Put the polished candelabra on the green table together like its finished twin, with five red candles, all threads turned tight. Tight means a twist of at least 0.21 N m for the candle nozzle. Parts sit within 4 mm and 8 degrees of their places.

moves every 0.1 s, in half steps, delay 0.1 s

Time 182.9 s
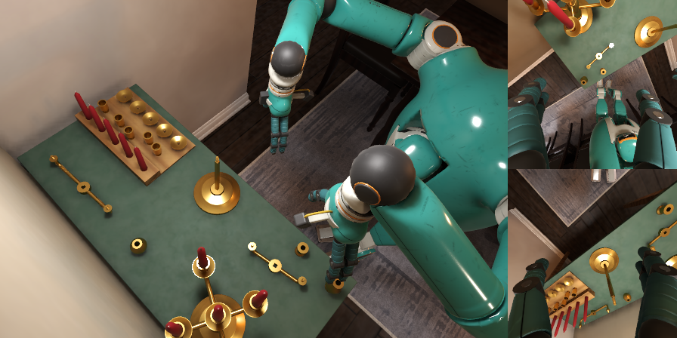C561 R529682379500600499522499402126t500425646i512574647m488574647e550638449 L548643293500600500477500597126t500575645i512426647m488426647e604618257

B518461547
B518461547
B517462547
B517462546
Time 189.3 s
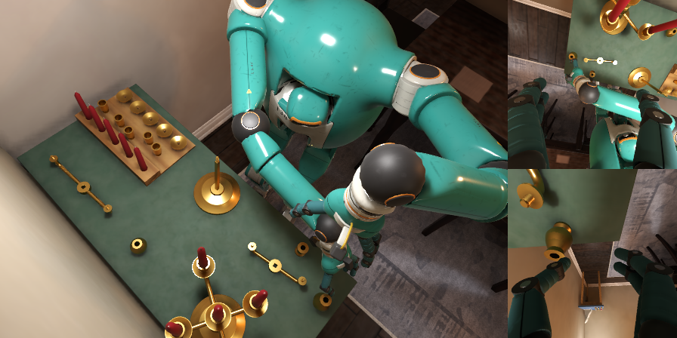C561 R584730289535587465571500571064t500459646i512540647m488540647e517669368 L551643294500600500414500552126t500575645i512426647m488426647e616618307

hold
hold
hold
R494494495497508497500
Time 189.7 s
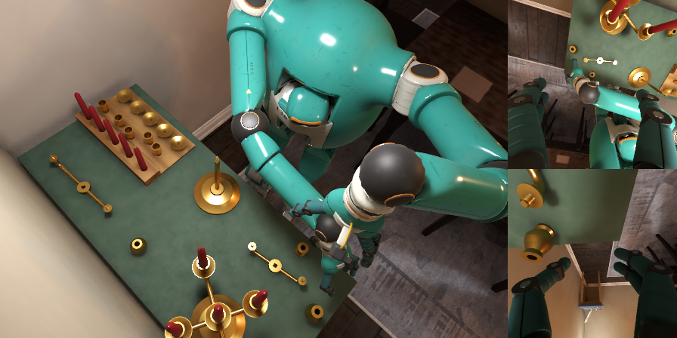C561 R583730289535587465571500571064t500459646i512540647m488540647e516669368 L551643294500600500414500552126t500575645i512426647m488426647e616618307

R485488487494514495500
R471486476492520494500
R458490463491526492500
R455496454488528493500
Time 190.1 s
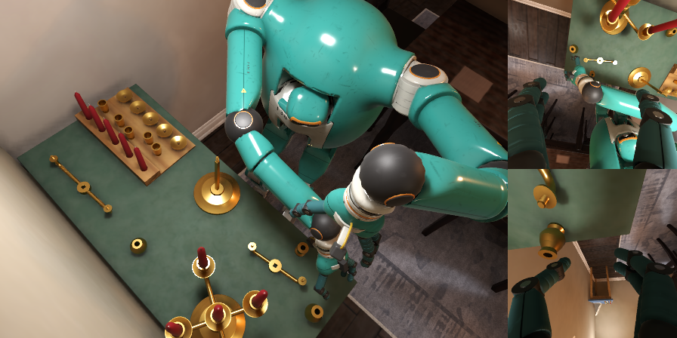C561 R578728284533583455581500559064t500459646i512540647m488540647e511669368 L551643294500600500414500552126t500575645i512426647m488426647e616618307

R455504451488530493500
R459508453488530493500
R466510456487526494500
R478510471490520497500
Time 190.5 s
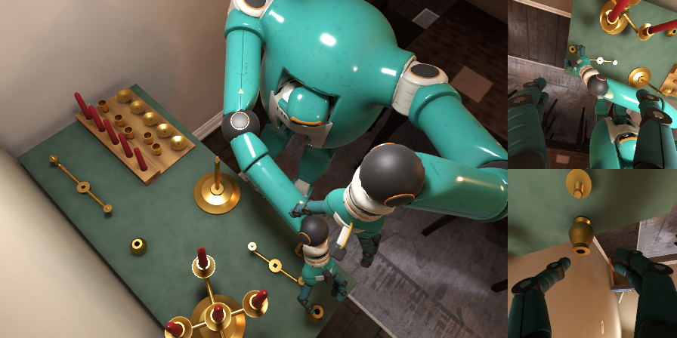C561 R568729273526577441591500541064t500459646i512540647m488540647e511670368 L551643294500600500414500552126t500575645i512426647m488426647e616618307

R489510485493516496500
R495506493
hold
hold
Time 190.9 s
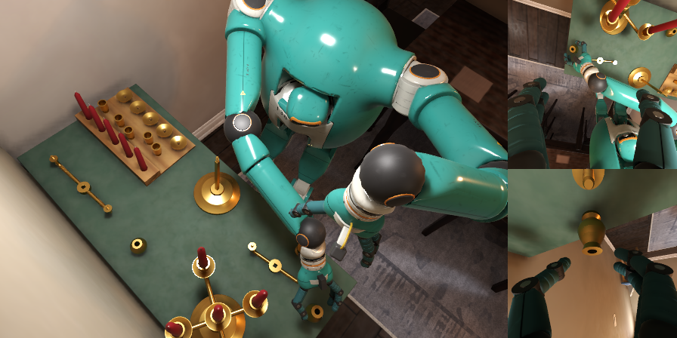C561 R567730271523574437594500534064t500459646i512540647m488540647e512672369 L551643294500600500414500552126t500575645i512426647m488426647e616618307

hold
R500518500499500502500
R500536500
R500544500
R498544499
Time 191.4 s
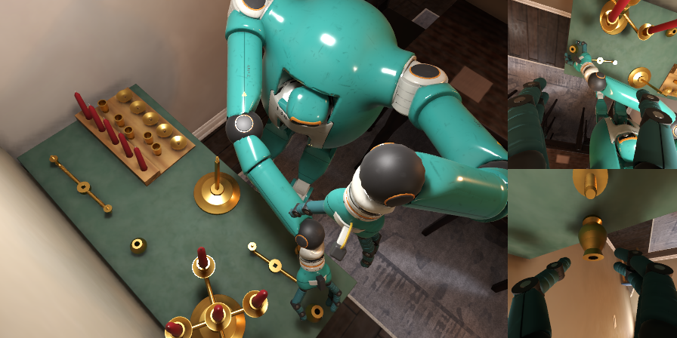C561 R567735271522574437594501534064t500459646i512540647m488540647e515675370 L551643294500600500414500552126t500575645i512426647m488426647e616618307

R500542500
R500534500
R500520500
hold
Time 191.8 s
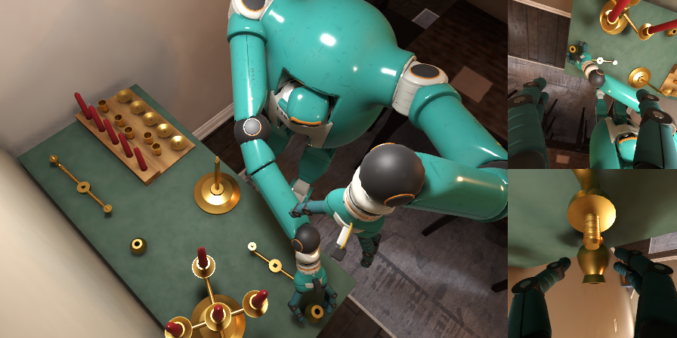C561 R566743271522574437594501534064t500459646i512540647m488540647e520678371 L551643294500600500414500552126t500575645i512426647m488426647e616618307

hold
hold
Rt500505500i500495500m500495500
hold
Rt500505500i500495500m500495500
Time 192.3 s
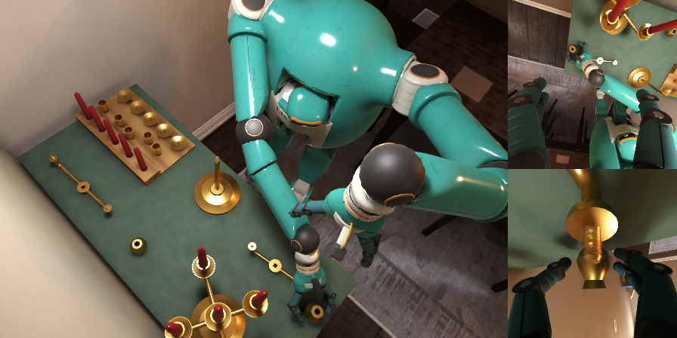C561 R566744271522574437594501534057t500462646i512537647m488537647e520678371 L551643294500600500414500552126t500575645i512426647m488426647e616618307

Rt500505500i500495500m500495500
Rt500505500i500494500m500494500
Rt500505500i500494500m500494500
Rt500505500i500494500m500494500
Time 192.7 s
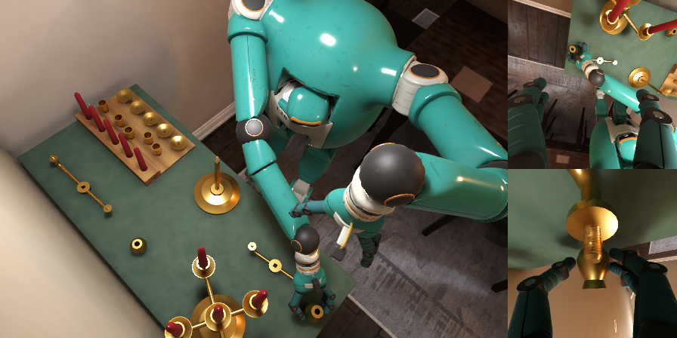C561 R566744271522574437594501534046t500468646i512531647m488531647e520678371 L551643294500600500414500552126t500575645i512426647m488426647e616618307

Rt500505500i500494500m500494500
R500500500t500501500i500499500m500499500
Rt500506498i500494498m500495498
Rt500513496i500490497m500490497
Rt500517495i500486496m500487496
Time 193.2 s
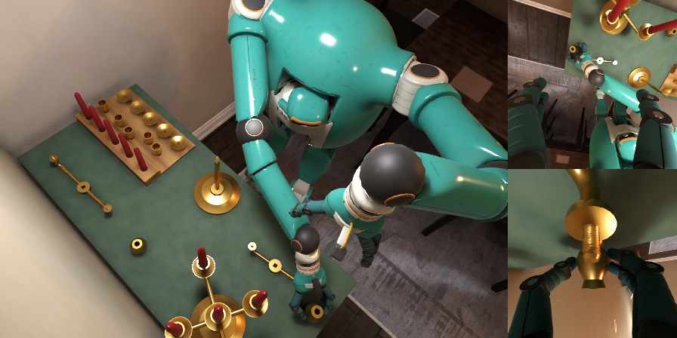C561 R566744271522574437594501534041t500470645i512528647m488528647e520678371 L551643294500600500414500552126t500575645i512426647m488426647e616618307

R500492500
R500478500t500517495m500487497
R501466498500502500500m500488497
R502464501
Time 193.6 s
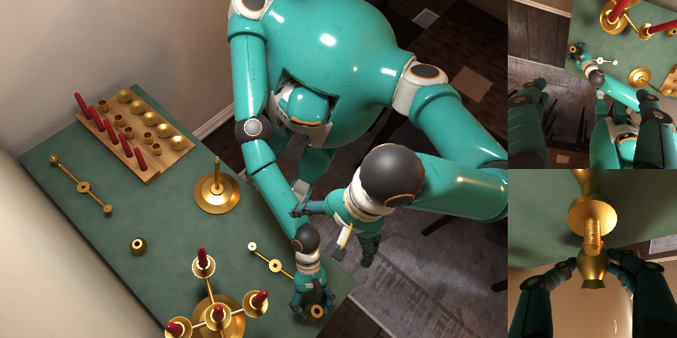C561 R566741271522574437594501534039t500471645i512528647m488527646e517676370 L551643294500600500414500552126t500575645i512426647m488426647e616618307

R502470501503500500500
hold
R500496500
hold
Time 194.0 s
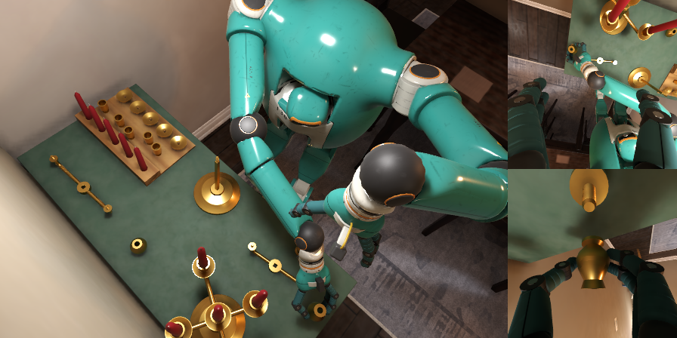C561 R567736271522575438594500533039t500471645i512528647m488527646e516674370 L551643294500600500414500552126t500575645i512426647m488426647e616618307

hold
R483484517500498500500
R463468534499496502500
R445458550499494502500e383482509
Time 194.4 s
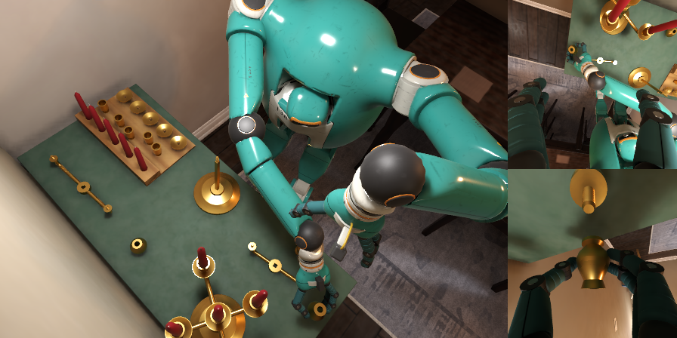C561 R564734273522575437594501534039t500471645i512528647m488527646e506674370 L551643294500600500414500552126t500575645i512426647m488426647e616618307

R440454562500492500500e378476518
R437452569501492498500e380474528
R438452571501490498500e391474534
R438448571500488500500e398470540
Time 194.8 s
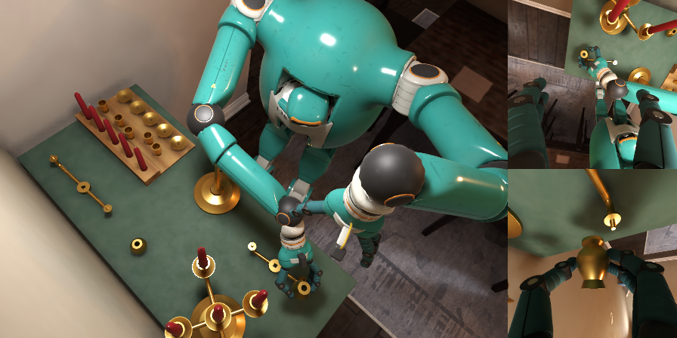C561 R551724287525574438592501539039t500471645i512528647m488527646e480668375 L551643294500600500414500552126t500575645i512426647m488426647e616618307

R440448572500488500500e406468544
R441450573503488500500e414464550
R444450573503488500500e421462554
R444448573500488500500e424458559
